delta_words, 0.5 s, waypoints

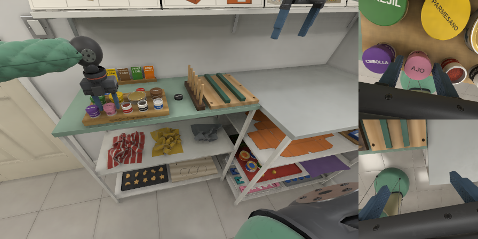R 358 89 518, 0 100 0, 94 0 34, 110. L -287 337 456, 0 100 0, 98 0 20, 54. Base. Camera 398, 0 67 74, 100 0 0

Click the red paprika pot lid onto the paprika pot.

R right 0 L right 12 up 43 away 23 B500500500
